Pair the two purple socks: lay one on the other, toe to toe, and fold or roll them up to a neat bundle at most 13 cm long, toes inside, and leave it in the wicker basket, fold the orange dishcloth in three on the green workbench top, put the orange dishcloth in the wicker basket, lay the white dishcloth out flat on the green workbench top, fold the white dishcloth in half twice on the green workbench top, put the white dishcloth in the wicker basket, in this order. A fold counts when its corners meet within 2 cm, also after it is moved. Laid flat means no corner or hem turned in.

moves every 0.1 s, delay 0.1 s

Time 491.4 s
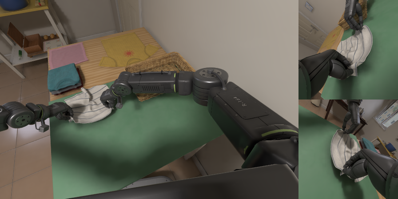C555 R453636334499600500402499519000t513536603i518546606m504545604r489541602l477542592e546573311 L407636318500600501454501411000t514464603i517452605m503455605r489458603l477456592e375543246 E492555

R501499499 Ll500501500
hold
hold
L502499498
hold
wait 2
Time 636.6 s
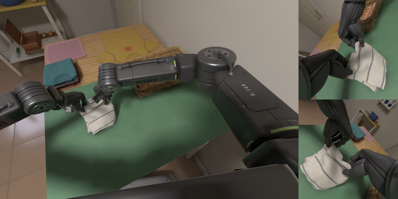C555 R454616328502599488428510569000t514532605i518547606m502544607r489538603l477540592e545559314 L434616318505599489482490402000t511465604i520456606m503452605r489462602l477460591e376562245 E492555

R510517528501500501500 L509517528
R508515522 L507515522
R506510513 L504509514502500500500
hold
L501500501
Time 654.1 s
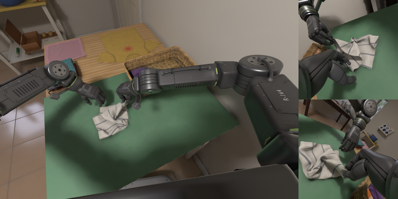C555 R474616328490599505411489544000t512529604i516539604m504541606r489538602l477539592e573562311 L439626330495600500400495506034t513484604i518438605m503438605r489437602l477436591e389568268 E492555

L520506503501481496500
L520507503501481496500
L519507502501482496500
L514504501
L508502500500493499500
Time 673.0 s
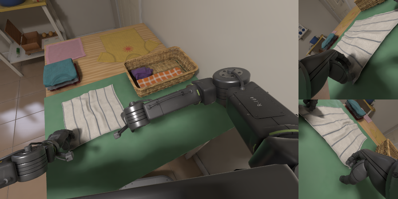C555 R479634306509599487445516582037t513514605i518564605m503564605r489564602l477566592e561573311 L419636289498600506520506402023t513476604i518439605m503442605r490446602l477444592e372557223 E492555

Re498497501
R502503499
hold
hold
R501494500e498492503 L501494500
R499486503e497486505 L500488502
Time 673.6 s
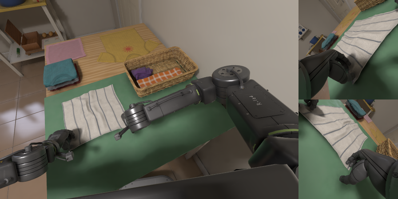C555 R479635306508599488445515582036t513514605i518563605m503564605r489564602l477566592e561571312 L419636289498600506520506402023t513476604i518439605m503442605r490446602l477444592e372557223 E492555

R493480513501501501500e494482506 L497481508500499500500
R486479525503502502500 L493479515499497500500t500508501i500497500m500494500r500493500l500491500
R479484537504503503500 L489482525499495499500
R475490545505503503500 L485488533498493499500i500498500r500493500l500492500
R473494547506503503500 L484492536498492499500r500495500
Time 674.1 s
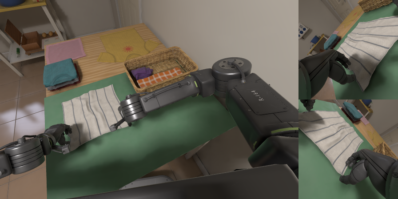C555 R475629313507599489446513583037t513514605i518564605m503564605r489564602l477566592e558566314 L417630294499600505523505403033t513483605i518437605m503438605r489441602l477437592e372555223 E492555

R474496546506503503500e479498501 L484494535498492499500
R476496542506502504500e479497501 L486494532499493500500
R479496537506502504500 L487494529499494500500
R482496532505502503500 L489495525499495500500
R486497527504502502500 L490495521499495500500
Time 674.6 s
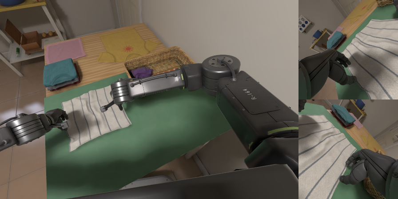C555 R464627332502600496449504586037t513514605i518564605m503564605r489564602l477566592e550564314 L411627308500600501533501406036t513485605i518436605m503436605r489436602l477434592e373558230 E492555

R491498517 L494497514
hold
R500499502501500501500
R501499499
R501500499
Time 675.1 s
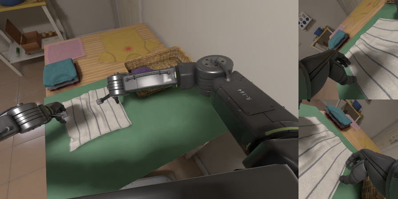C555 R460626339501600499451501587037t513514605i518564605m503564605r489564602l477566592e546564313 L408626314500600500537500407036t513485605i518436605m503436605r489436602l477434592e373560233 E492555

hold
R500505500501499500500 L501504499
R499513501501498501500 L501513498500499500500
R498519501501497501500 L501520498
R498522501 L501522498500498500500
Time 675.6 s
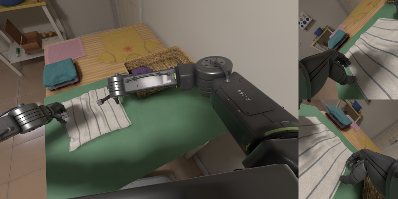C555 R460628339500600500450500586037t513514605i518564605m503564605r489564602l477566592e546566313 L408628314500600500537500407036t513485605i518436605m503436605r489436602l477434592e373560233 E492555

R499519500 L501520498
R500516499e495507497 L501516498
R501511499 L501511498500499500500
hold
hold
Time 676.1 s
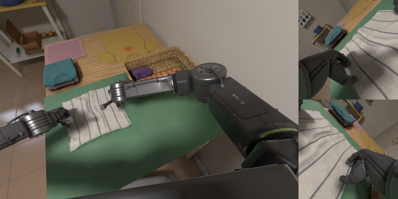C555 R459636340499600501448499585037t513514605i518564605m503564605r489564602l477566592e544570312 L408636313500600500539500408036t513485605i518436605m503436605r489436602l477434592e374564235 E492555

Rt500501500
Lt499501500m500501500
hold
Rt500503500i500497500m500498501r500497500l500498500 Lt500496500i500503500m500503500r500503500l500502500
Rt500505500i500495500m500496500r500495500l500496500 Lt500495500i500505500m500505500r500505500l500504500
Ri500495500m500495500r500495500 L501502500l500504500
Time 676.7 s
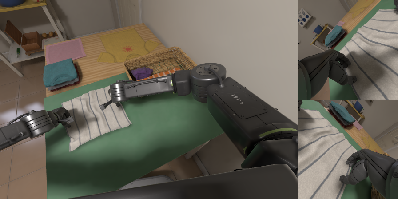C555 R459636340500600500448499585035t513515605i518562605m503563605r489562602l477565592e544570312 L408636313500600500540500408034t513484605i518438605m503438605r489437602l477435592e374564236 E492555

Rt500506500i500495500m500495500r500495500l500496500 Lt500494500i500505500m500505500r500505500l500504500
Ri500495500m500495500r500495500l500496500 Li500505500m500505500r500505500l500505500
Rt500506500i500495500m500495500r500495500l500496500 Lt500494500i500505500r500505500l500505500
Rt500506500i500495500m500495500r500495500l500495500 Lt500493499i500505500m500505500r500505500l500505500
Rt500507499i500495500m500495500r500495500l500495500 Li500505500m500505500r500505500l500506500
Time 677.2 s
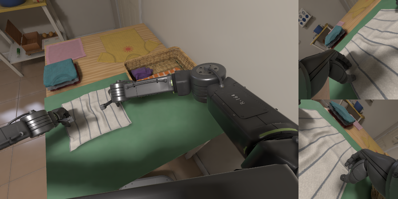C555 R459636340500600500448499585024t512518605i518555605m503555605r489555602l477559592e543570312 L408636314500600500540500408023t512481605i518445605m503445605r489445602l477443592e374564236 E492555

Rt500507499i500495500m500495500r500495500l500494500 Lt500493499i500505500r500505500l500506500
Rt500507499i500495500m500495500r500494500l500494500 Li500506500m500505500r500505500l500506500
R501502499i500494500m500495500r500494500l500494500 Li500506500m500505500r500505500l500506500
Rt500504500i500494500m500495500r500494500l500494500 Lt500497500i500506499r500505500l500506500
Rt500504500i500494500m500495500r500494500l500494500 Lt500496500i500506499m500505500r500505500l500506500
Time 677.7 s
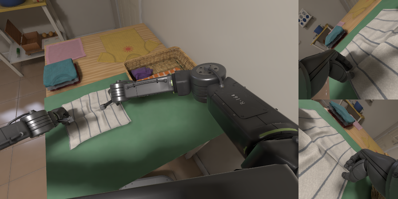C555 R459636340499600501448499585009t512525604i518547606m503548605r489546602l477550592e544570312 L408636314500600501540501408009t512474604i518452606m503452605r489453602l476452592e374564236 E492555

Rt500505500i500494499m500495500r500494500l500494500 Li500506499m500505500r500505500l501506500
Rt500506500i500493498m500494500r500494500l500494500 Lt501496500i500504500r500505500l501506500
Rt500506500m500494500l501495500 Lt501495500i500504499m500505500r500505500
Rt500507500m500500499 Lt501496500i500505499m500505500r500504500
Rt501508498m501498499 Lt500499500m500505500
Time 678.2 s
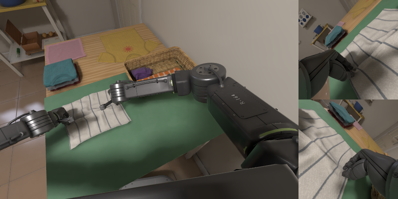C555 R459636340499600501448499585001t512528605i518541605m503542606r489538603l476541592e544570312 L408636314500600500540500408002t512472605i518457605m503457606r489460603l477460592e374564236 E492555

Rt501516495i499493497m501495498 Lt501490498i499504499m500502499
Rt502522491i498489495m501493497 Lt502481494i499508497m501504497
Rt502523490m500493497 Lt503475490i498511495m501506496
hold
L501502499t503477491
